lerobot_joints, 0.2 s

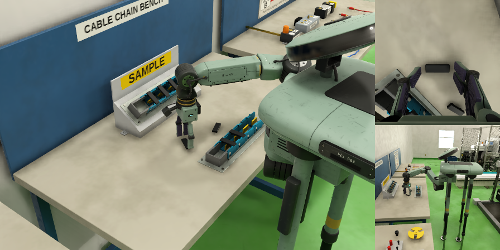R joints 63 109 -82 120 -69 87 -8, 631 3 33, 0 0 -100, 91 -41 0, 73. Torso joints 600. Base. Camera -277 866 930, 60 -57 -56, -69 -72 0
{"j1.pos": 62.8, "j2.pos": 109.3, "j3.pos": -81.7, "j4.pos": 119.7, "j5.pos": -69.0, "j6.pos": 87.3, "j7.pos": -7.8, "grip.pos": 61, "t1.pos": 600.5, "forward.pos": 0.0, "left.pos": 0.0, "turn_left.pos": 0.0}

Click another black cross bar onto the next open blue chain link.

{"j1.pos": 62.8, "j2.pos": 108.8, "j3.pos": -82.6, "j4.pos": 120.3, "j5.pos": -70.0, "j6.pos": 86.5, "j7.pos": -7.5, "grip.pos": 38, "t1.pos": 600.6, "forward.pos": -0.1, "left.pos": -0.2, "turn_left.pos": 0.0}
